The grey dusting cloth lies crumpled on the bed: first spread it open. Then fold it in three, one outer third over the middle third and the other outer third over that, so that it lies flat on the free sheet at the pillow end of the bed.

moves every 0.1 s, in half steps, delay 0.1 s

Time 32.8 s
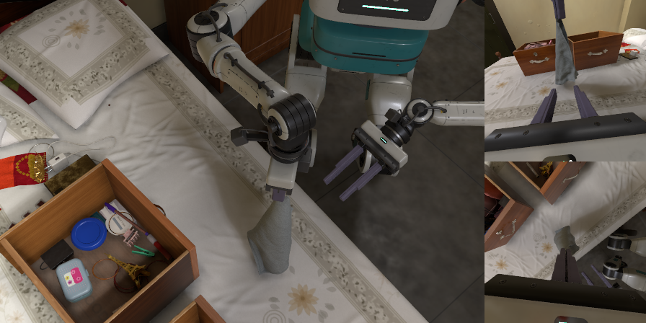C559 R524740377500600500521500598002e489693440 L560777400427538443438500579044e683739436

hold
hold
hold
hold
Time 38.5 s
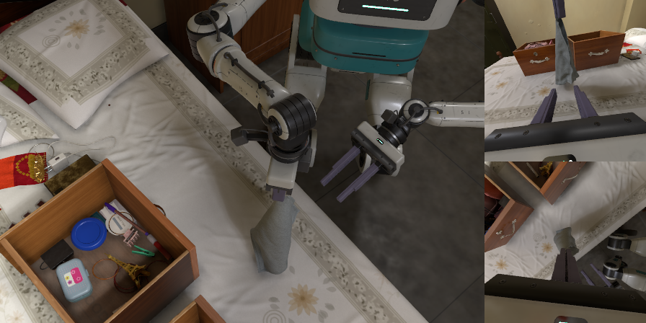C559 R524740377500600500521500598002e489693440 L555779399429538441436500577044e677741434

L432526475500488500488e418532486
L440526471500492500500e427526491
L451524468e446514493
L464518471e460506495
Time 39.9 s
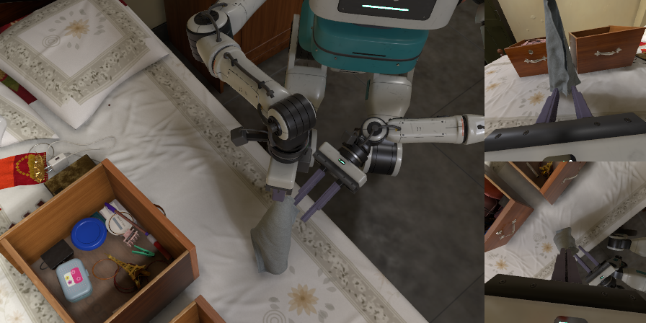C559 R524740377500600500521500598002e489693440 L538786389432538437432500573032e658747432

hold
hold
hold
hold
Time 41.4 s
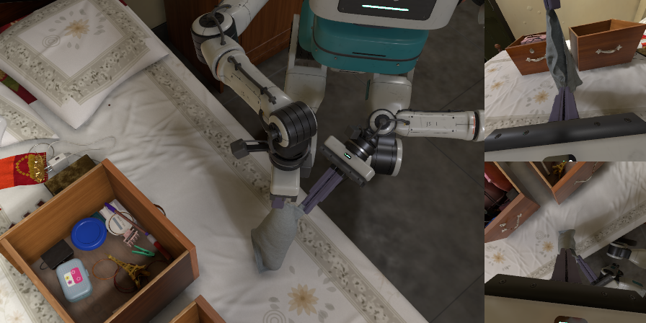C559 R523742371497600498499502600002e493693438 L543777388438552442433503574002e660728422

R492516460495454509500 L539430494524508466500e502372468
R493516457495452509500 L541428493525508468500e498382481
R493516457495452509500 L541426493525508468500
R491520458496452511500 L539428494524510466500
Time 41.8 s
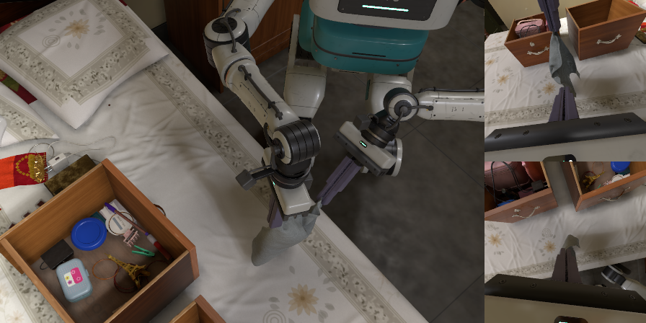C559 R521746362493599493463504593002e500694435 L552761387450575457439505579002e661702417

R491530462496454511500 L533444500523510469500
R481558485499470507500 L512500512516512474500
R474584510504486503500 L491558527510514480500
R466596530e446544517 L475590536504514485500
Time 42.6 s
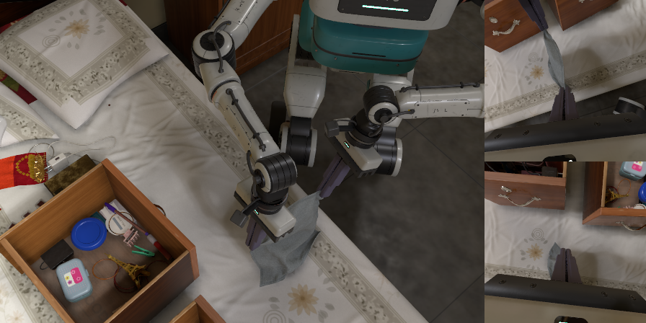C559 R509776367488599491438500579002e484709443 L550775398471593476457509590002e642703416

R453576560 L457578554501514493500
R453576560 L458578556500514491500
R453574560502500499500 L458574556498514492500
R455568559 L459568553498514496500e446532517
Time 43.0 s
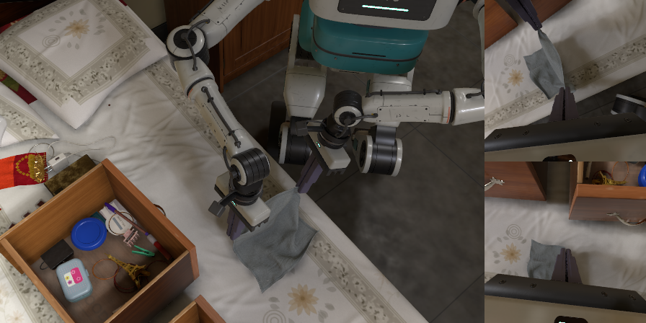C559 R499793380489599491438500579002e472716454 L540792410474594480468512594002e629713419

R456560557e461510548 L459560553500516500500
R457550554 L459548553499516503500
R459540553 L460538550498514505500
R460534550 L462534550497512508500
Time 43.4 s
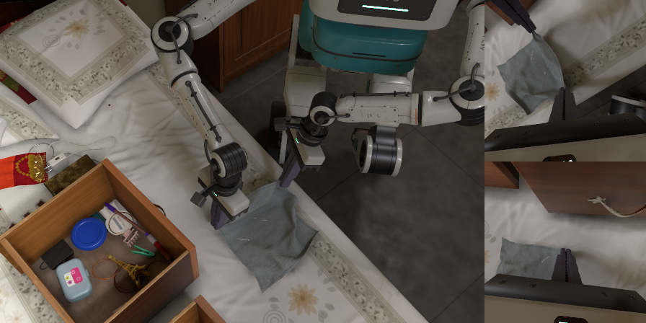C559 R489805393489599491438500579002e464718465 L531805422472594482479513597002e620719423

R463532547 L463530549497512508500
R467528542 L465526543497512508500
R473522535500500500522 L474522535498510505522
R485512519 L485512520499506503500
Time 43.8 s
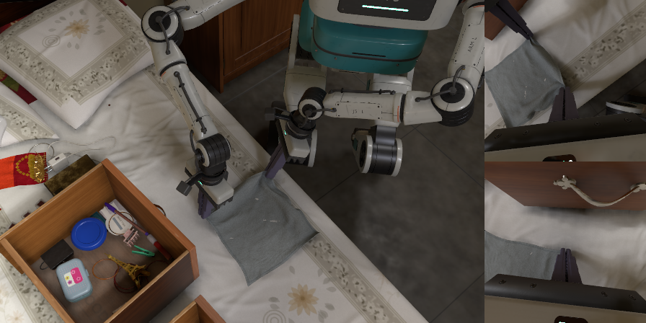C559 R481812403489599491438500579002e459719474 L523811432465592482487514598002e615725426

hold
R499502503
R500500500
hold
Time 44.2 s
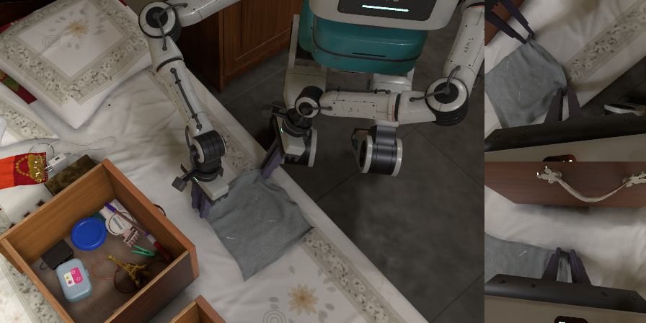C559 R480813404489599491438500579024e459719474 L522812433465592483488514598024e614725427

hold
hold
R500480500 L500478500
R500458500 L500456500
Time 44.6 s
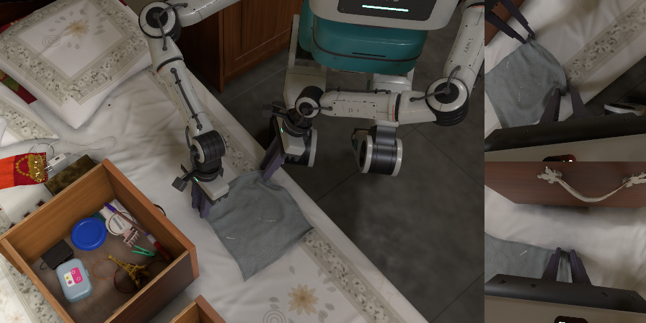C559 R480812404489599492438500579024e458718474 L522811433465592483488514598024e615724426

R508440489 L508442489504494498500e506462486
R524440475503500496500 L519442475508488494500
R545460456505500496500 L534462455513482489500
R559486438505500496500 L548488439517474485500
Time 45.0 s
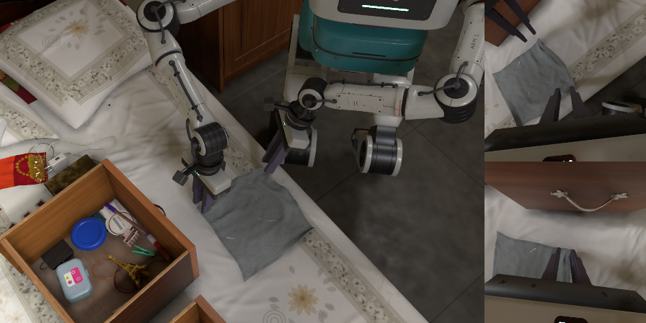C559 R483800400490599492438500579024e460715470 L525799429468593484482511598024e618717423

R566498430505500496500 L555498429517470485500
R567498428504500494500 L555500429516470483500
R567496428504500494500 L555500429516470483500
R568498429504500494503e574502429 L556500431514470482503
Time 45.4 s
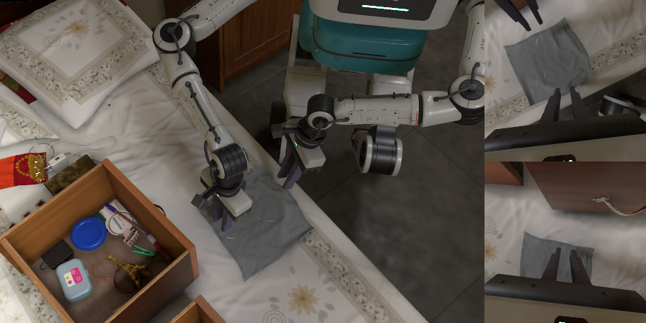C559 R498799385495600496438500579024e474718453 L537799414483598491462501592024e622716421

R566498430504500494500e580498435 L556500431511470481500
R562498435502500495500 L549500436511472481500
R546500449503500496500 L538500450508478485500
R532498465501500497503 L527500465505484491503
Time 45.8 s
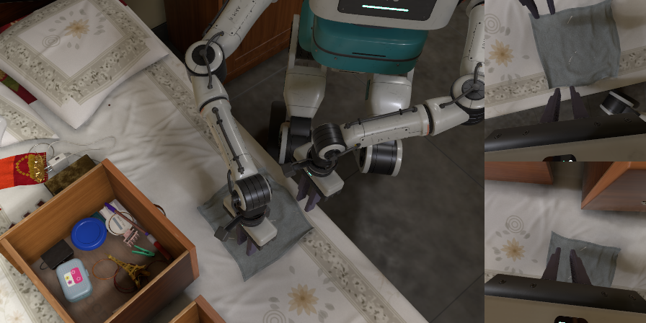C559 R512799371499600500438500579024e492718440 L548799400497600499442499582026e621716422

R515498481499500498503 L514500482502492495500
hold
hold
hold
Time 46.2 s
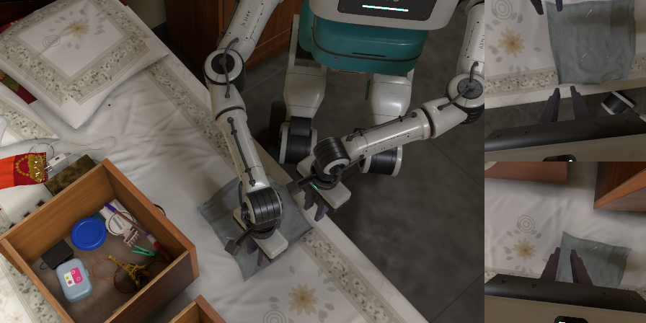C559 R515798367500600500438500578027e496718439 L551799397500600501438500579027e620716422

hold
hold
hold
R490516489495500507500 L493516490497500504500
R481534478489498514500 L488534479496500506500
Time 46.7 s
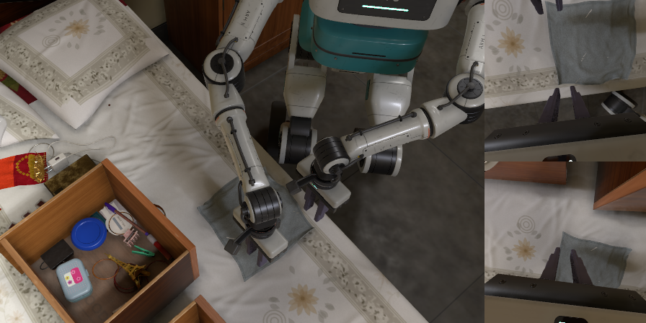C559 R515799367500600499438500579027e496719439 L551799396500600500438500579027e619717422

R474552473485498520500 L483552475495500507500e484522512
R474558473484498521500 L481562474493500508500
R482554482488498512500 L487556482
R495542494495500504500 L497542493
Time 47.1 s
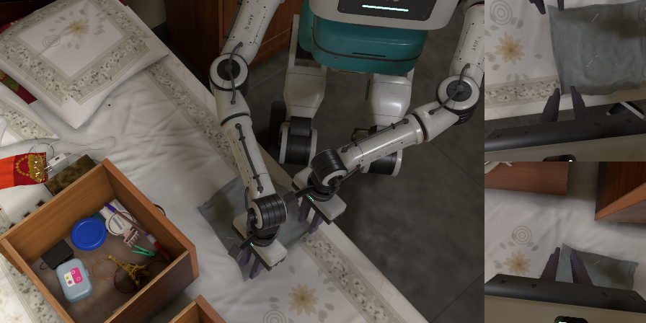C559 R510810361486598489437500578027e500724439 L547811391495600496438500579027e615723426

R499522498 L499522498
R500508500
hold
R500506500500500500473 L500506500500500500473
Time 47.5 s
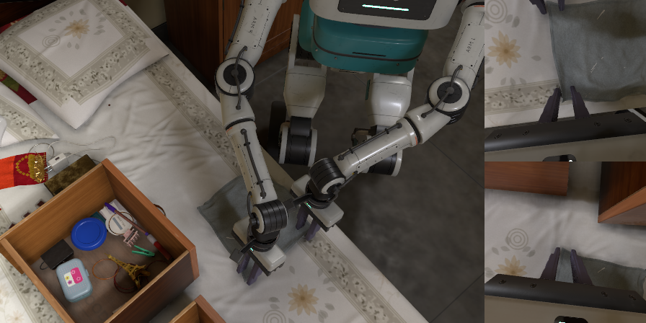C559 R509814361485598488437500578027e501725438 L547814390495600496438500579027e614724427

hold
hold
hold
hold
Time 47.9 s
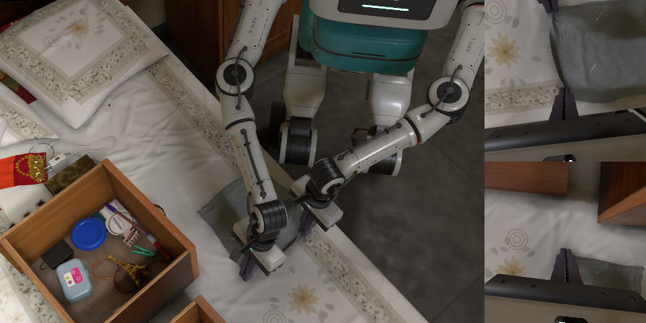C559 R509814361485598488437500578002e501725438 L547814390494600496439499579002e614725427

hold
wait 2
R498486505498500496500 L500486504496500497500
R493466512494500492500 L495466513491502495500
R485452525488498484500 L484450526482506495500
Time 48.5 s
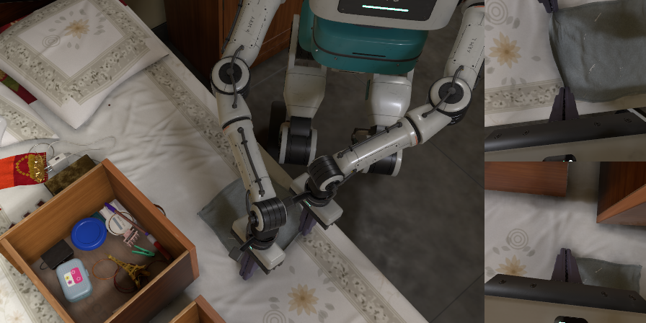C559 R508810362487598486437503578002e495724441 L546811392496600493439503579002e615722425

R479452535484498477500e386476564 L477450535476508496500
R473464542483498473500 L474464543473510500500
R473478546481498474500 L472478547470512503500e494468496
R473496546481498474500 L472494547469512508500
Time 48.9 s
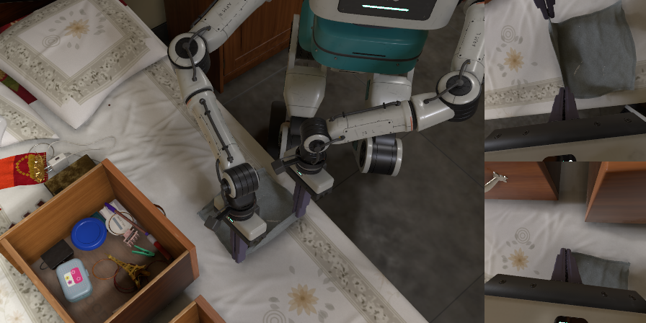C559 R503802371505596472438525575002e471721457 L540802401495596472445520581002e615715423

R473508544480496472500 L471506545470512512500
R473518542481496474500 L474518543473512513500
R476524538482498476500 L475526541477510511500e491542513
R483530528487500482500 L480532532483508510500e501562515
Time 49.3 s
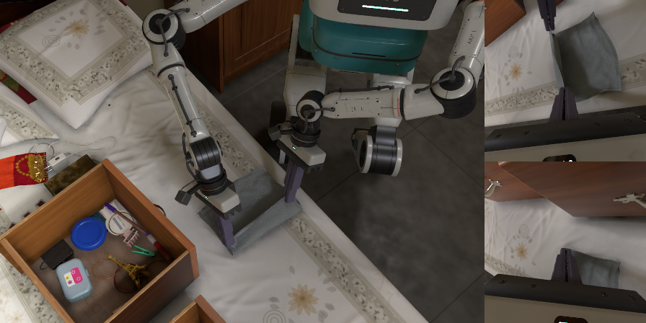C559 R498806380524588459444547568002e459723476 L534806410483587454450533580002e613718425

R486532518490500489500 L487530519488506508500e504554513
R493520508 L495520509e502530508
R495506503499500498518 L499508503498500501518e502512504
R497500499500500500500
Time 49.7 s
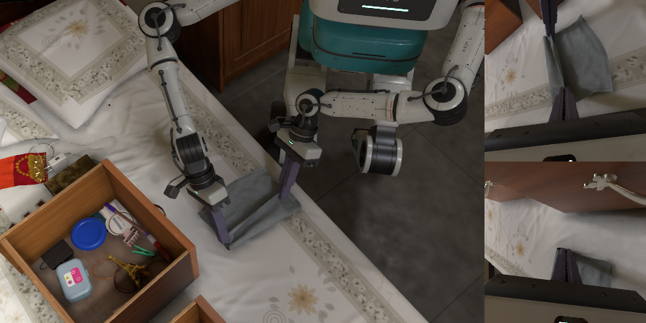C559 R496810383528585455447553566002e458724480 L532810413479584449450535579002e614725427

R500500500
hold
hold
hold
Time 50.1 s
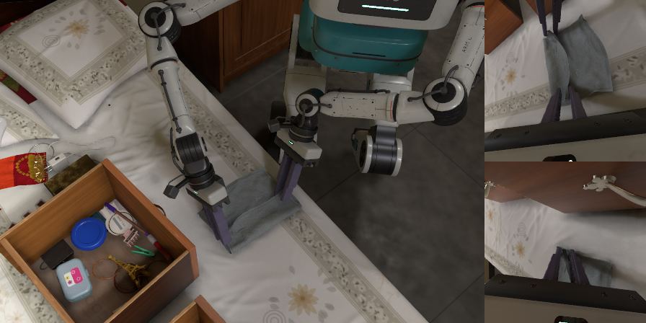C559 R496810383528585455446553566020e458724480 L533810413479584449450535579020e614725427

hold
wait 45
R496482506 L503482507
R493464512 L504462513
R486450522506500504500 L499450525504504500500
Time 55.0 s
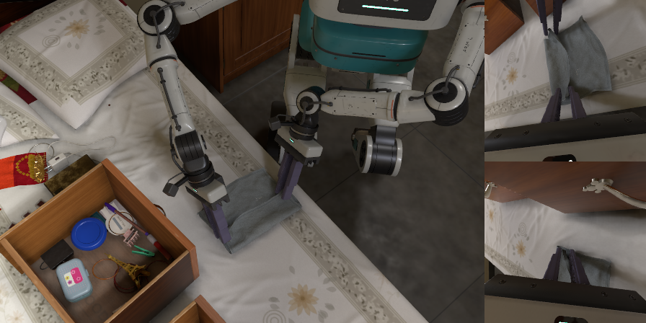C559 R495806384528585455446553566020e456722482 L533806414479584449450535579020e614723426

R479452535513498509503 L491450533510506502503
R475468541522498514500 L477468535516510506500
R477494544529498519500 L465492537520514510505e509498496
R477506544532498520500 L458504538523516511500e504502498
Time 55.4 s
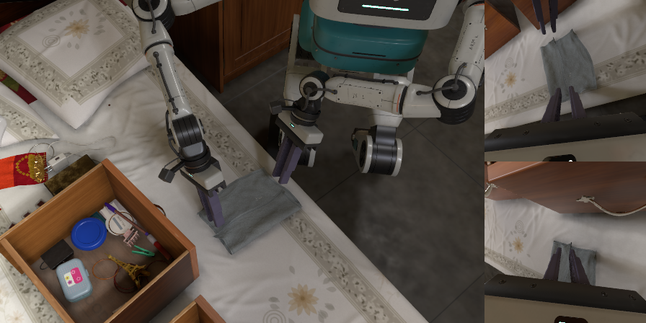C559 R490799393519593469441536572023e455717483 L529799422472588461455524586020e616721424

R476506547534498519503 L456502539523516511507e504508500
R475506545532498520500 L457502536521516512500
R477506540529498519500 L461502534519516513500
R483504533525498515500 L470500525516512510500
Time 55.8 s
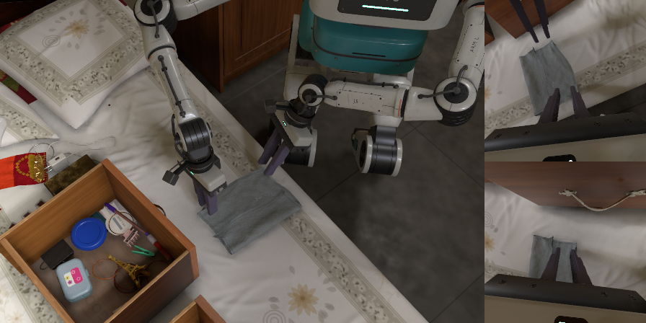C559 R485801402505600492436509577026e457716477 L519799430460589480465506594027e617723425

R486502522519498511500 L479500517510508506500
R494502510 L488500508504504505500
R499502503 L497500504
hold
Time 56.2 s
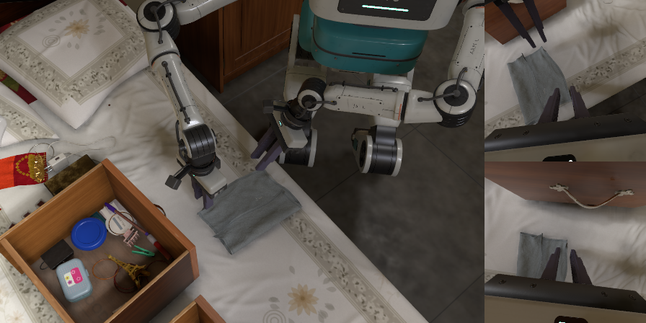C559 R483801405500600500435500576026e458716474 L516799433457589486469500595027e617725425

hold
R500516500 L500518500
R500534500e504502494 L500536500
R500546500e506508490 L500546500
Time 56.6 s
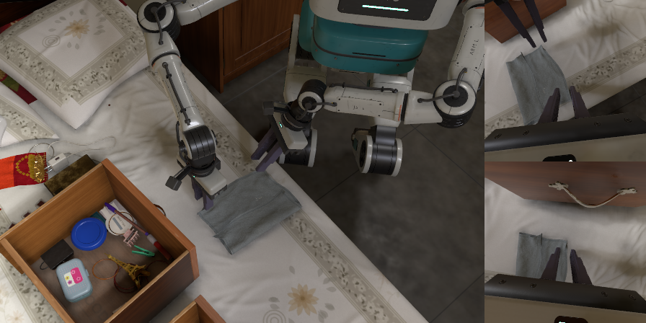C559 R483805405500600500435500576026e459717473 L516803433457589486469500595027e617727426

R498546496 L500546500
R500544500 L499542503
R502534499 L500534500
R502518499 L500520500
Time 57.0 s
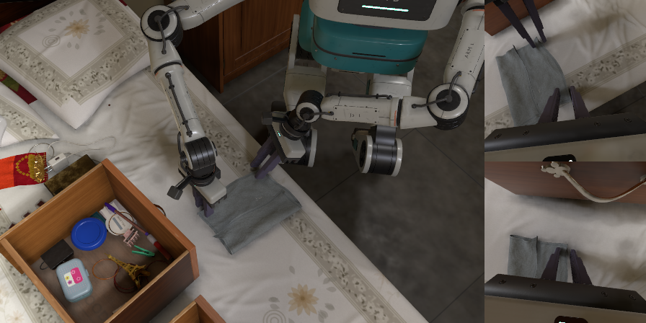C559 R483814405500600500436500576026e460720472 L516813433457589486469500595027e617732428

R499506498 L500506500
hold
R500504500 L500506500502500499500
R500504500500500500475 L500506500502500499473
hold
